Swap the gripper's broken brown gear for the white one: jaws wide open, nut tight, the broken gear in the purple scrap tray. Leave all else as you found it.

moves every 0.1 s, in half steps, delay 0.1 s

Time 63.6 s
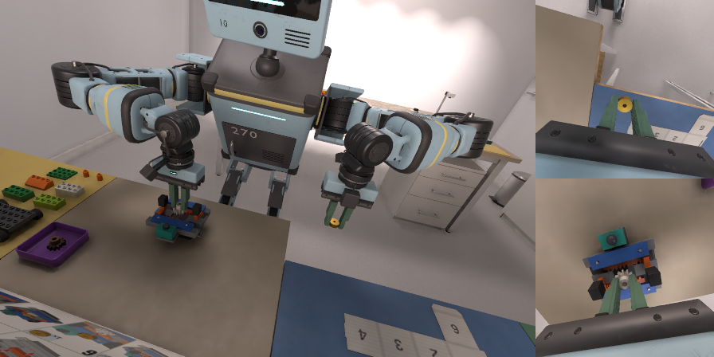C532 R461612374500600500403500523016e390554407 L557598361500600500599500484023e629540391

hold
hold
hold
R500506500
R500512500
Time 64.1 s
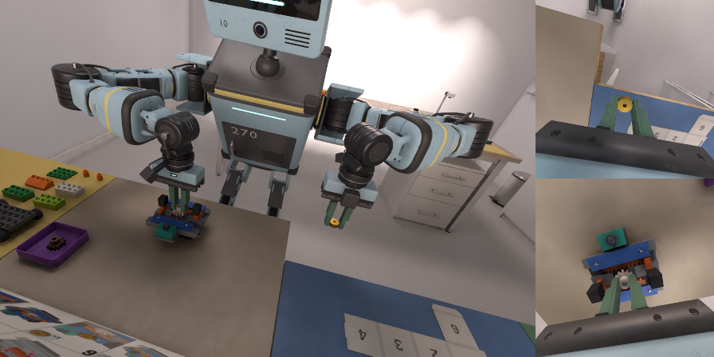C532 R461614374500600500403500523016e390555407 L558598361500600500599500484023e629540391

R500516500
R500516500500502500500
R500516500500504500500
R500514500500504500500
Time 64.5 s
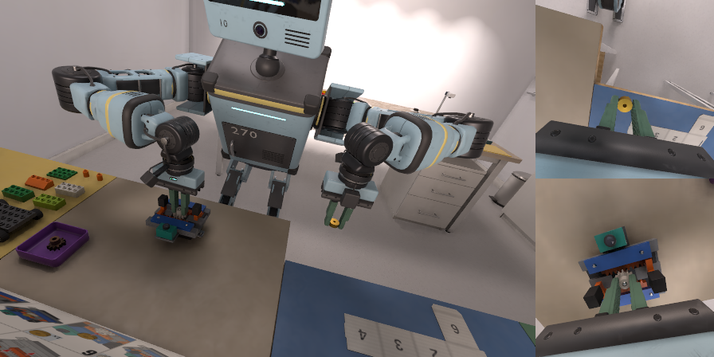C532 R461617374500600500403500524016e390556407 L558598361500600500599500484023e629540391

R500508500
hold
hold
R500502500
R500500500500500500515
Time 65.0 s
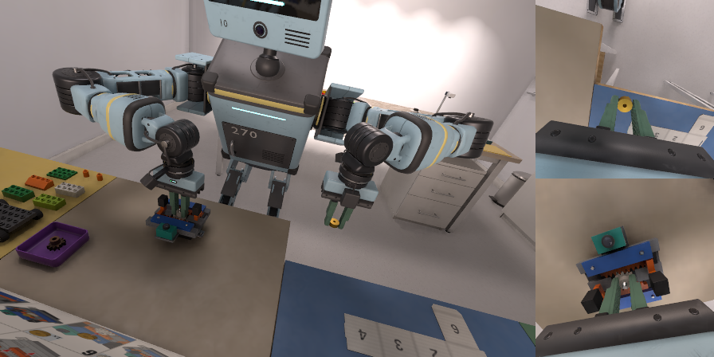C532 R461618374500600500403500525016e391557407 L558598362500600500599500484023e629540391

R500500500500500500511
hold
hold
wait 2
R500480500e501482498 L479500502
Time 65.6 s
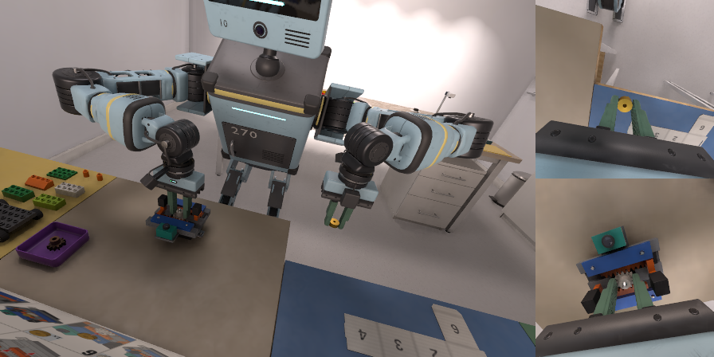C532 R461618374500600500403500525027e391557407 L558598361500600500599500484023e629540391

R500456500 L457500506500498500500
R494432501 L431500508500484500500
R488422504 L414502509500468500500e433476449
R459434513 L404504512500458500500e420472447
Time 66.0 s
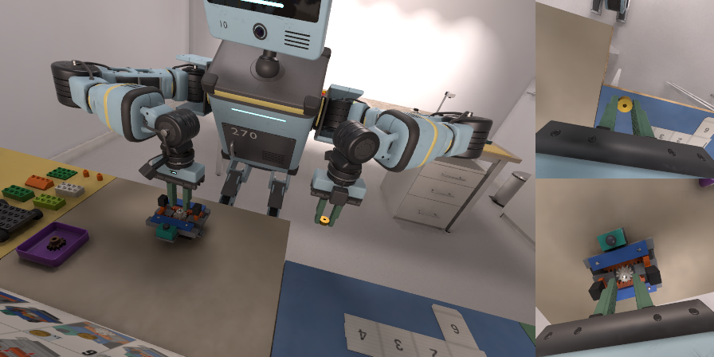C532 R461610374500600500403500525027e390552407 L549598363500600500599500489023e622538386

R428456523502500501500 L402502512500456500500e415476451
R405478529 L399502513500456500500e408484454
R396494530 L399502513500454500500e405480461
R395500532 L399502513499454502500
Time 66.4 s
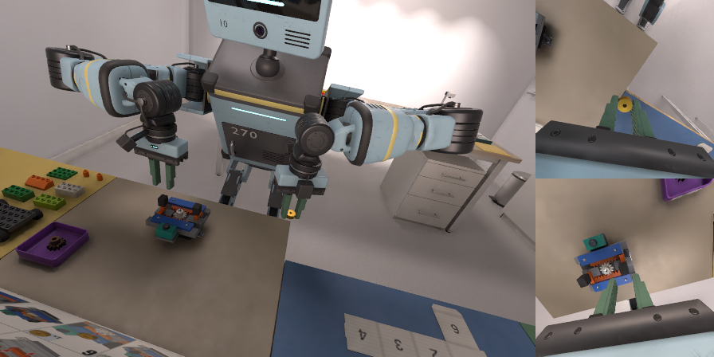C532 R447599378500600500403500525027e380548418 L528599365501600500598499521023e603533375

R395500532 L400502511499456502500
R395500532 L402502512502456501500
R396500530 L400502514502456501500
R401500531 L400502511500456500500
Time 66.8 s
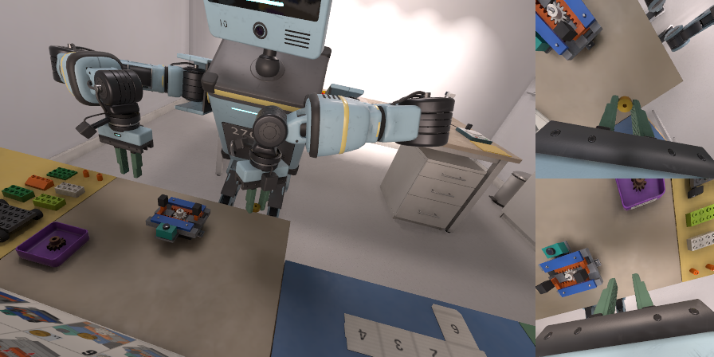C532 R424599385500600500403500525027e368551439 L506600368500600500585500552023e582530369

R405500529 L400502511500456500500e397490502
R424500523 L400502511500456500500
R451500515 L402502512499456502500
R475500507 L402502512499458502500
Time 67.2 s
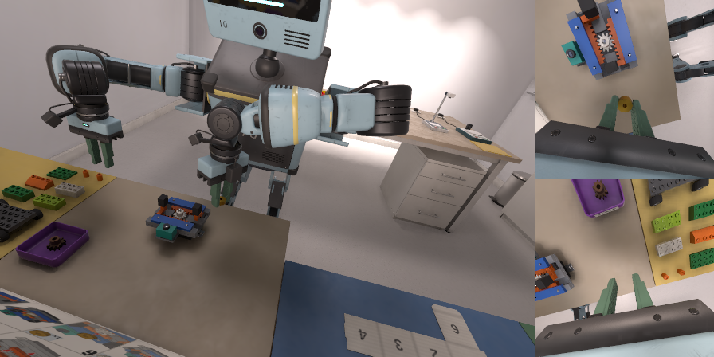C532 R404599391500600500403500525027e363553456 L484600371501600500564499577023e560529369

L404506512500464500500
L421522509500480500500
R500500500 L445540506
L473546503
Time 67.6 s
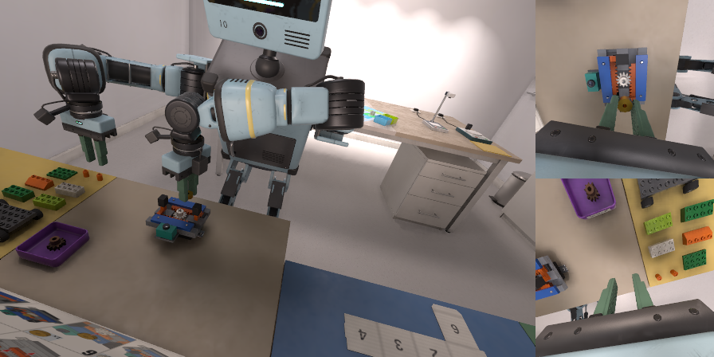C532 R401599392500600500403500525027e362553459 L464602373501600500542499591023e540532373

L492538502
L500522500
hold
hold
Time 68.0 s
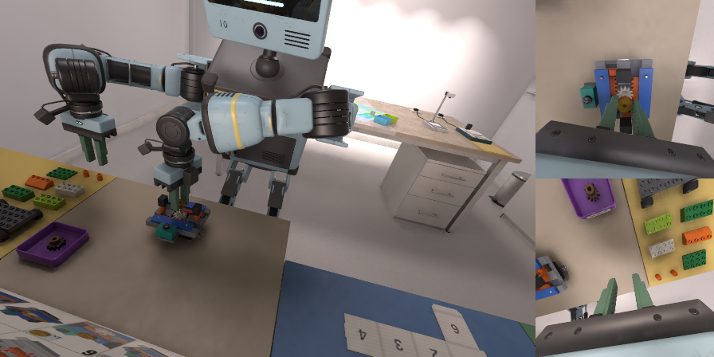C532 R401599392500600500403500525027e362553459 L461610374500600500542500591023e536537373

hold
L500506500
L500514500
L500516500
L500514500500506500500
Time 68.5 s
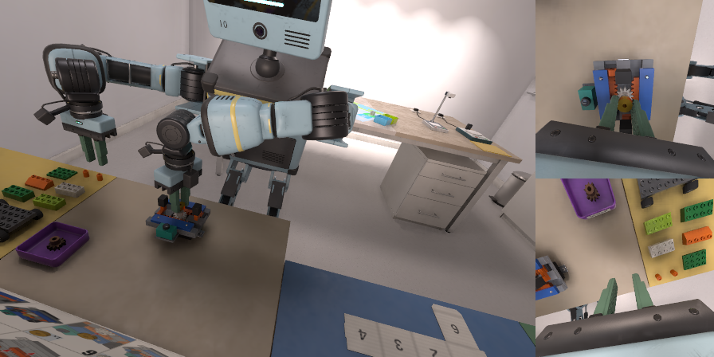C532 R401599392500600500403500525027e362553459 L461612374500600500542500591023e535537373

L500508500500544500500
L501504498500584500500
L501504498500604500500
L501504498499608502500
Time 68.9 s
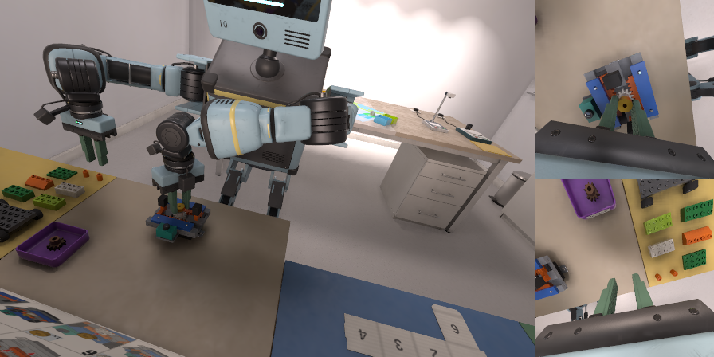C532 R401599392500600500403500525027e362553459 L461613374500600500575500566023e536540373

L503504499499608502500
L503504499499608502500
L503504499500610500500
L503504499500610500500e504508498
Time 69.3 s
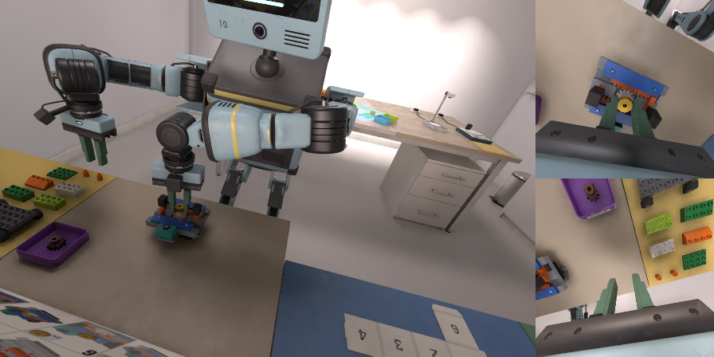C532 R401599392500600500403500525027e362553459 L460613374500600500600500491023e536543372

L503504499499610502500
L503504499499608502500
L503504499500606500500
L503504499500608500500
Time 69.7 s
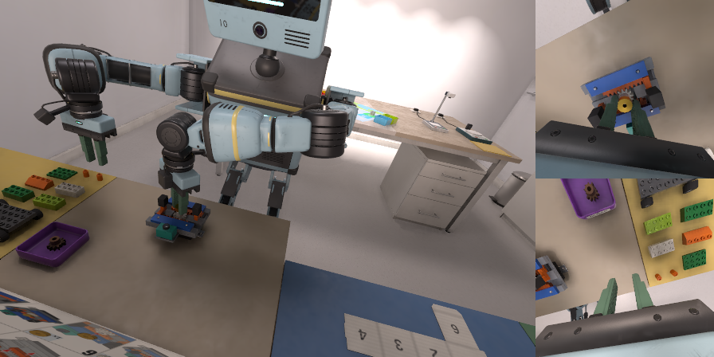C532 R401599392500600500403500525027e362553459 L460613374500600500570500429023e537545371

L503504499500610500500
L503504499500610500500
L503504499500608500500
L503504499500608500500
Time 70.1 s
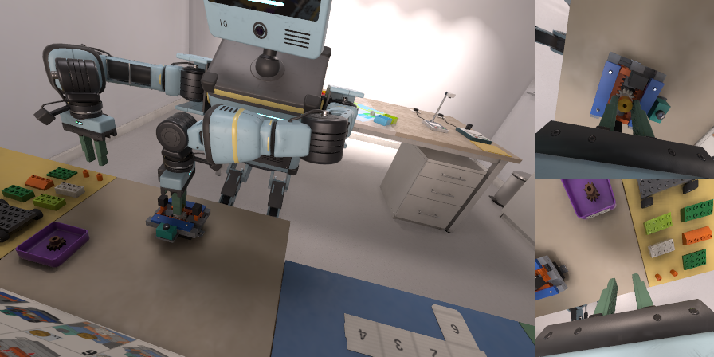C532 R401599392500600500403500525027e362553459 L460613374500600500497500400023e537548371

L503504499500608500500
L503504499499608502500e504504498
L504504498499608502500
L504504498500610500500
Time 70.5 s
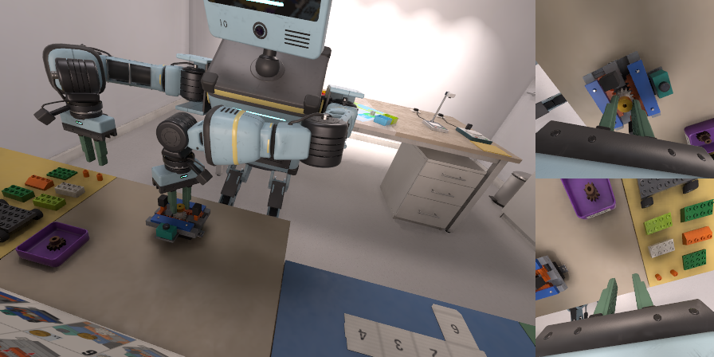C532 R401599392500600500403500525027e362553459 L460613374500600500420500440023e537550370

L502504497500610500500
L501504498500608500500
L501504498499608502500
L501504498499608502500
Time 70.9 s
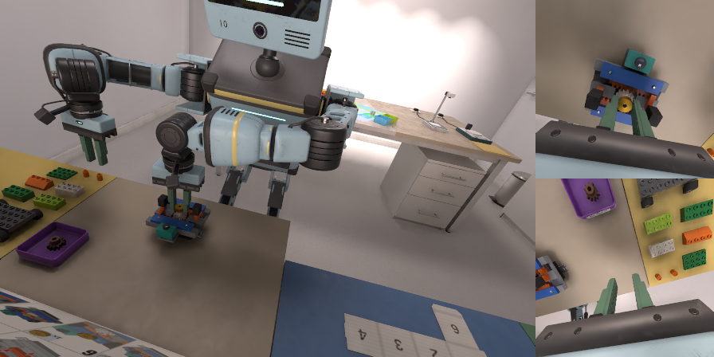C532 R401599392500600500403500525027e362553459 L460613374500600500401500517023e537552370

L501504498499608502500
L501502498499602502500
L501498498500564500500
L501494498500524500500
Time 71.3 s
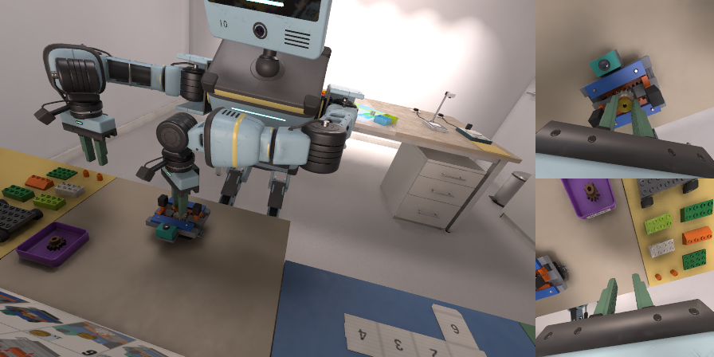C532 R401599392500600500403500525027e362553459 L461613374500600500434500575023e538553370

hold
hold
L501496498
L501498498500500500515
L501500498500500500508e500494500
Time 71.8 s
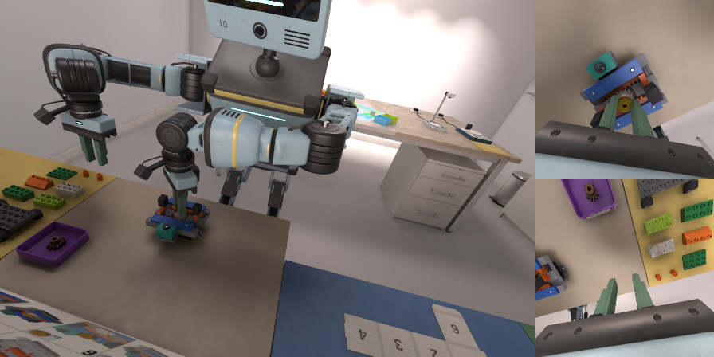C532 R401599392500600500403500525027e362553459 L461613374500600500442500582023e538553370

Le500492500
Re499496502
L500500500500494500500
L500500500500456500500
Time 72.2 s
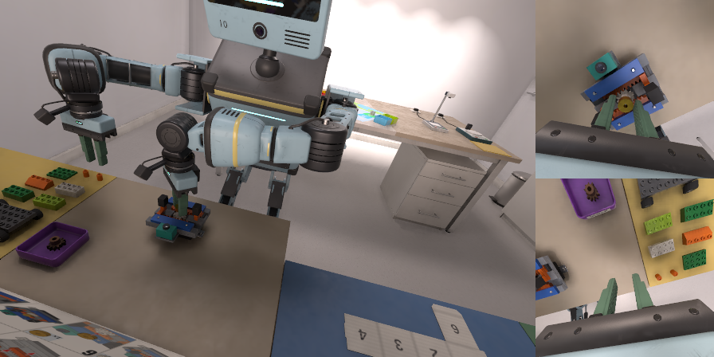C532 R401599392500600500403500525027e362553459 L461613374500600500442500581031e538552370

L500500500500414500500
L500500500500396500500
L500500500500392500500
L500500500501392498500
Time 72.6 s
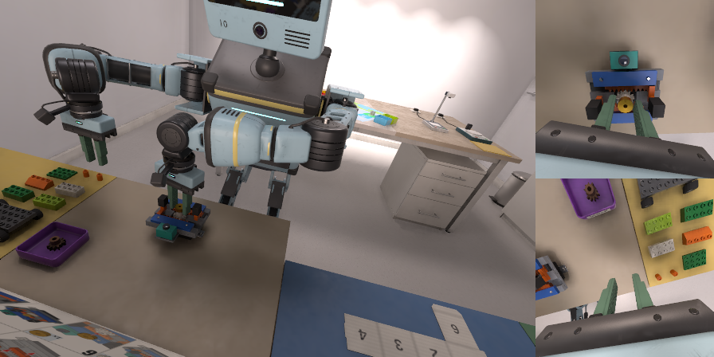C532 R401599392500600500403500525027e362553459 L461613374500600500405500532031e538552370

L500500500501394498500
L500500500500392500500
L499500502500392500500e499486502
L500500500500394500500
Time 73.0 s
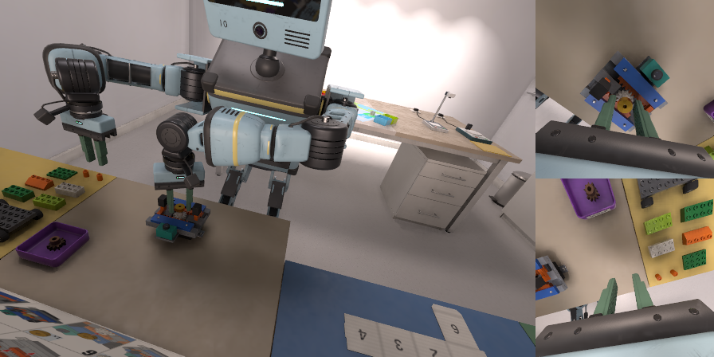C532 R401599392500600500403500525027e362553459 L461613374500600500411500454031e538551370

L500500500500394500500
L500500500500392500500
L500498500501392498500
L500500500501394498500
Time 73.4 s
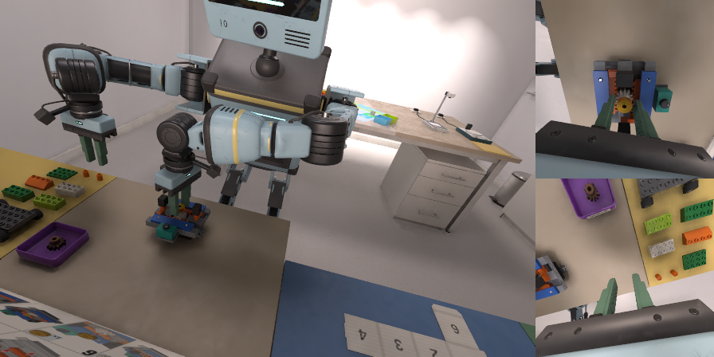C532 R401599392500600500403500525027e362553459 L461613374500600500472500404031e537549371

L500500500500394500500
L500500500500394500500e496486502
L500500500500392500500
L500500500500392500500
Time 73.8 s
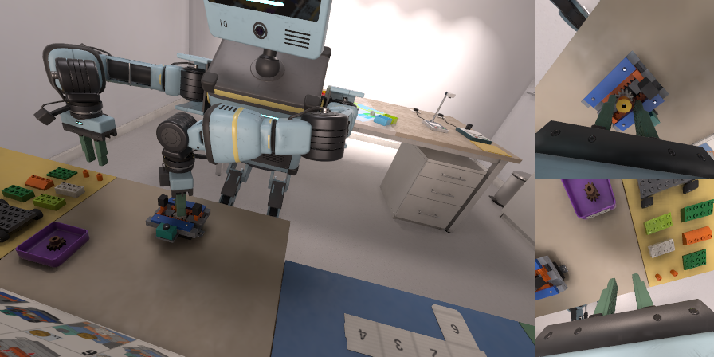C532 R401599392500600500403500525027e362553459 L461613374500600500549500413031e537547371

R500500500 L500500500501392498500
L500500500501394498500
L499500502500392500500
L500500500500392500500e498484503
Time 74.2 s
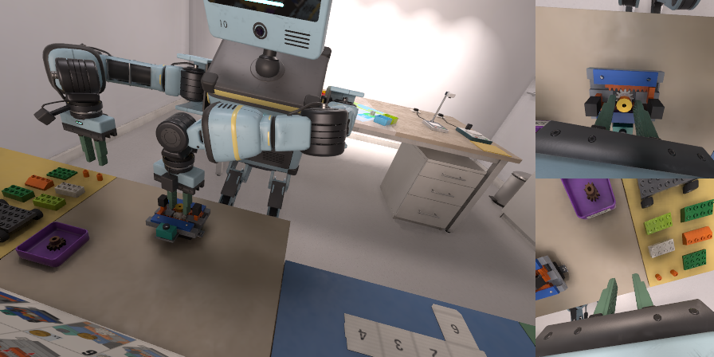C532 R401599392500600500403500525027e362553459 L461613374500600500597500475031e537545371

L500500500500392500500
L500500500500394500500
L500500500501392498500
L500500500501392498500
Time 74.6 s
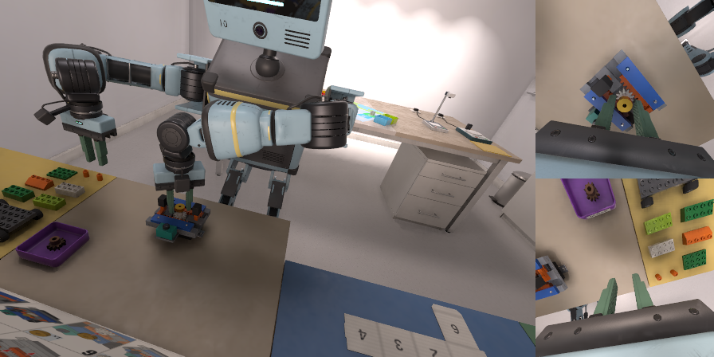C532 R401599392500600500403500525027e362553459 L461613374500600500585500552031e536541372

L500500500500400500500e495480507
L500500500500438500500
L500498500
hold
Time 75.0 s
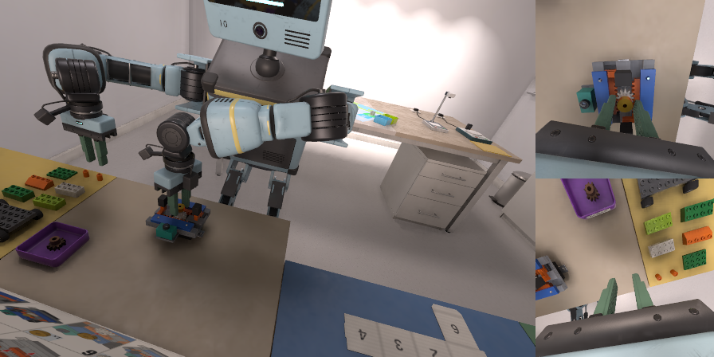C532 R401599392500600500403500525027e362553459 L461613374500600500542500591031e535538373

L500500500500500500469
hold
hold
hold
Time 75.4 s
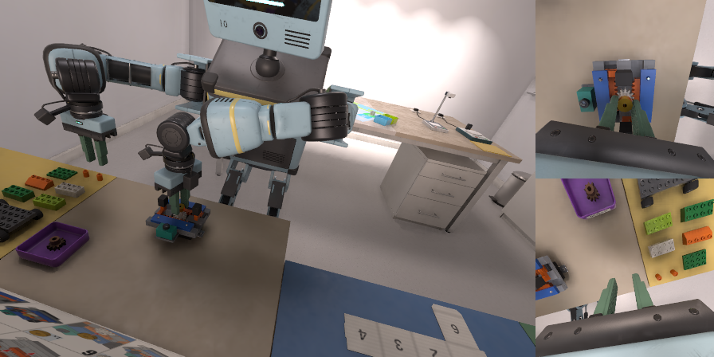C532 R401599392500600500403500525027e362553459 L461613374500600500542500591023e535538373

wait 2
L500500500500534500500
L500500500500568500500
L500500500500590500500
L500500500500604500500
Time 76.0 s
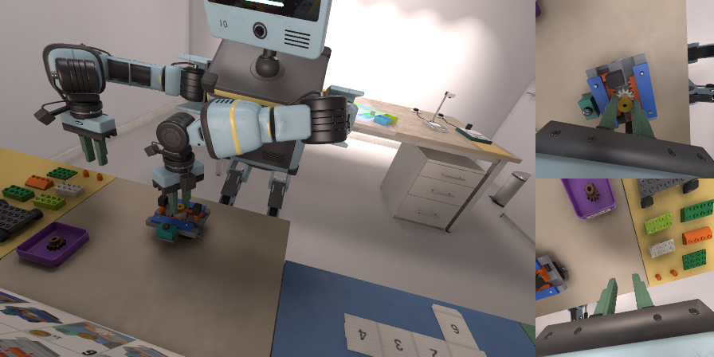C532 R401599392500600500403500525027e362553459 L461613374500600500569500572023e535539373

L500500500499610502500
L500500500499610502500
L500500500500610500500
L502500501500610500500
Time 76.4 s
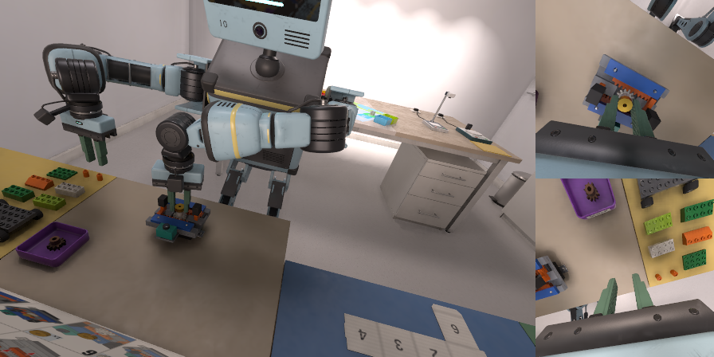C532 R401599392500600500403500525027e362553459 L460613374500600500600500499023e536543372

L502500501499610502500
L502500501501610503500e502508497
L502500501502612501500
L503500499500612500500
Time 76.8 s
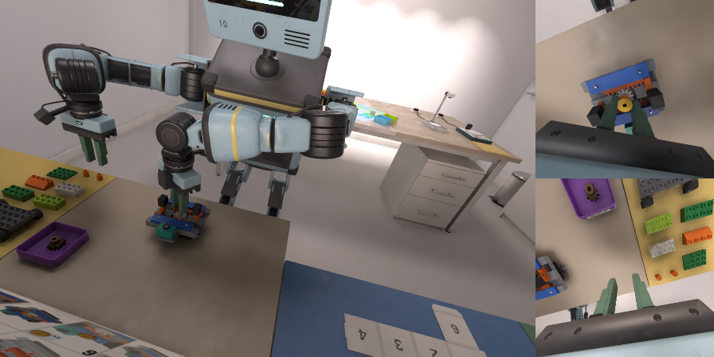C532 R401599392500600500403500525027e362553459 L460613374500600500567500426023e537546371

L503500499500610500500
L503500499500610500500
L503500499500610500500
L503500499500610500500
